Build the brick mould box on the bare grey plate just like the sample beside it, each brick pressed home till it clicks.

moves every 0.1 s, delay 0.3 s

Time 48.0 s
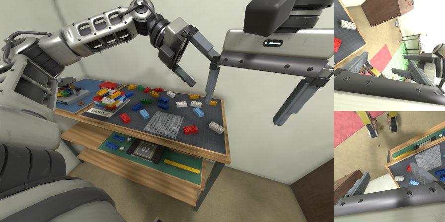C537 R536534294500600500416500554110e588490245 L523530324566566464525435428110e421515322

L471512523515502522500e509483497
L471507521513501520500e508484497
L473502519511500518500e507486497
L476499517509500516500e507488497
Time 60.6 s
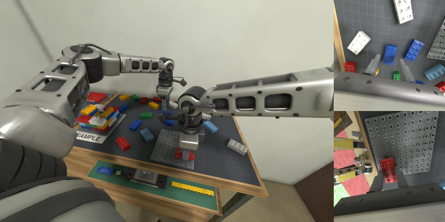C537 R515591307500600500520500598030e569510267 L499588375501600500472500404048e442521331

hold
R500501500 L499502500
R500504499 L499509500
R500507499501499500500 L499517499500500501500
R501508500 L499519499
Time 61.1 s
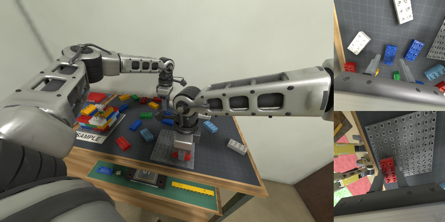C537 R514591307500600500522500598030e568510267 L499588375501600500472500404048e442521331

R501509500 L499517500
R500513499 L500512500
R500517499 L500507500
R500518499 L500504501
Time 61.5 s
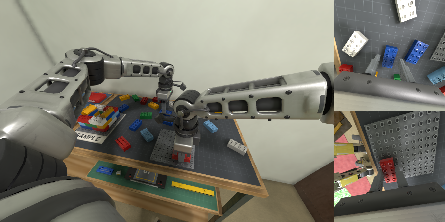C537 R514594307500600501521499598030e568511268 L498594375500600500472500404048e443524332

hold
hold
hold
hold
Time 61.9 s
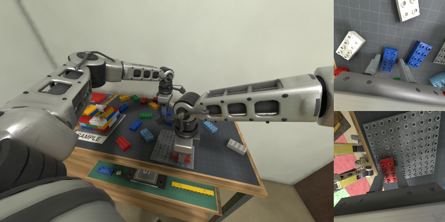C537 R514595307500600501521499598030e568512268 L498597375500600500472500404048e443525332

hold
L500501502
L500501503
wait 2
L500502501
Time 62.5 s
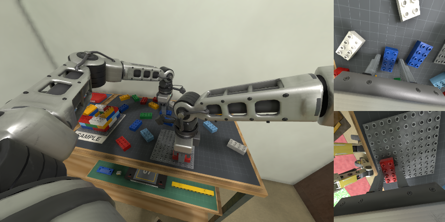C537 R514594307500600501521499598030e568511268 L498597375500600500472500404048e443525332

hold
R500512499
R500501500
R499495500499500499500
hold
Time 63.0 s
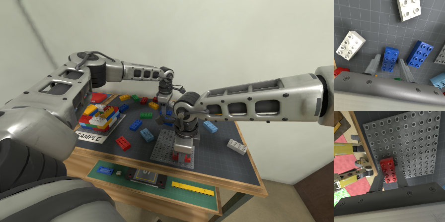C537 R514594307500600501521499598030e568511268 L498597375500600500472500404048e443525332

R499497500500500499500
R500501500
R501503500
R501505500
